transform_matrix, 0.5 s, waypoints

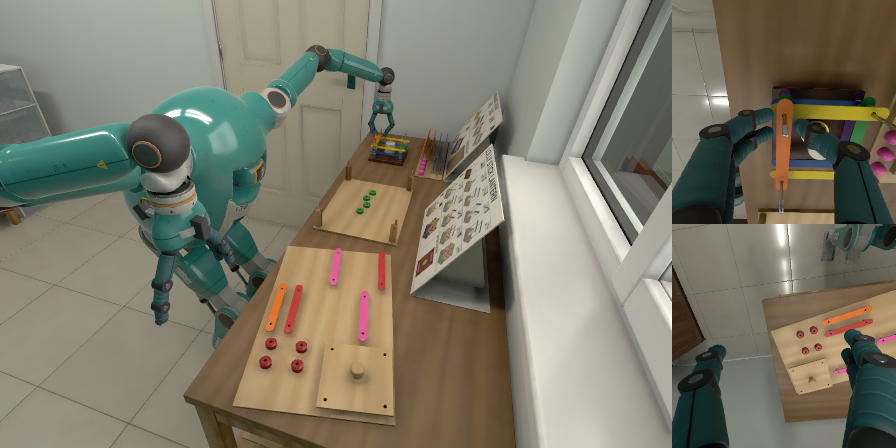R 365 -471 251, 0 0 -100, 0 100 0, 126, tips 0 -75 146, 12 74 147, -12 74 147. L 336 728 89, 1 0 -100, 100 6 0, 22, tips 0 20 146, 12 -19 147, -12 -19 146. Base. Camera 726 -784 666, -30 77 -57, 93 38 3
right matrix: -1.000 0.001 0.000 0.365 0.001 1.000 0.000 -0.471 0.000 0.000 -1.000 0.251; gripper: 0.126; thumb: 0.000 -0.075 0.146; index: 0.012 0.074 0.147; middle: -0.012 0.074 0.147
left matrix: -0.060 0.998 0.005 0.336 0.998 0.060 -0.003 0.728 -0.003 0.005 -1.000 0.089; gripper: 0.022; thumb: 0.000 0.020 0.146; index: 0.012 -0.019 0.147; middle: -0.012 -0.019 0.146
base: 0.000 0.000 0.000

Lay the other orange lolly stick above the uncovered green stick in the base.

left matrix: -0.069 0.998 0.007 0.349 0.998 0.069 -0.001 0.674 -0.001 0.007 -1.000 0.139
